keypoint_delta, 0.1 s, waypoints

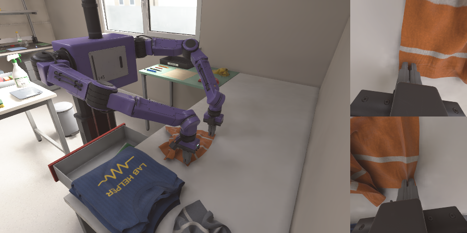R 56 615 662, 0 100 0, 84 0 -55, 3. L 203 621 881, -1 100 1, -88 -1 47, 6. Base. Camera 1416, 0 50 86, 100 0 0

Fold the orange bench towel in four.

R501499500503501496496501502 L498486499494500505511500494 B501500500
